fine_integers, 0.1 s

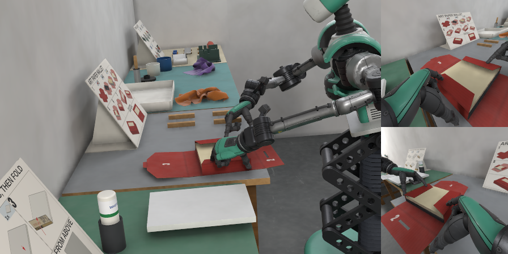R 438 147 37, -21 60 -77, 84 52 17, 72, tips 15 -12 123, 16 106 124, 6 44 75, -10 40 66, -21 39 59. L 450 385 37, 8 -52 -85, -98 12 -17, 69, tips 15 12 123, 16 -100 125, 6 -44 75, -10 -40 66, -21 -39 60. Base. Camera 236 1759 618, 22 -92 -31, -98 -20 -8
43846,14687,3735,-11820,-22719,-6326,7235,1541,-1243,12297,1568,10601,12356,591,4384,7476,-1008,3981,6624,-2107,3878,5936,45004,38505,3713,17983,-21190,6735,6921,1535,1215,12305,1570,-10011,12500,617,-4400,7467,-1008,-4017,6630,-2114,-3891,5973,0,0,0

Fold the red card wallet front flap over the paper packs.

42662,14380,2691,-11109,-22722,-8222,7089,1565,-1257,12293,1516,10277,12436,592,4383,7467,-1013,3989,6595,-2157,3850,5992,44900,38548,3420,17964,-21134,6570,5447,1518,1217,12305,1533,-9164,12660,616,-4399,7458,-1014,-4028,6603,-2085,-3889,5972,3,-11,4
